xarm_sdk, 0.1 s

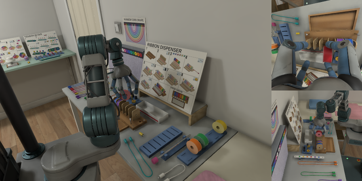R 427 263 150, 6 -29 -96, 59 78 -20, 82, tips 0 -50 157, 51 0 158, 0 51 158, -48 0 157. Base. Camera 157 -544 605, 33 82 -46, 91 -41 -9
arm.set_servo_cartesian([426.8, 262.8, 149.8, -168.2, 12.6, 145.7])
arm.set_gripper_position(435)
arm.move_thumb(0.0, -49.6, 157.3)
arm.move_index(51.3, 0.0, 157.6)
arm.move_middle(0.0, 51.4, 157.6)
arm.move_ring(-48.3, 0.0, 157.2)
base.move(0.0, 0.0, 0.0)

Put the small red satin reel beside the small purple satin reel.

arm.set_servo_cartesian([419.6, 274.3, 141.5, -167.6, 12.4, 148.2])
arm.set_gripper_position(418)
arm.move_index(48.1, 0.0, 157.2)
arm.move_middle(0.0, 48.2, 157.1)
arm.move_ring(-47.8, 0.0, 157.2)
base.move(0.1, 0.0, 0.0)
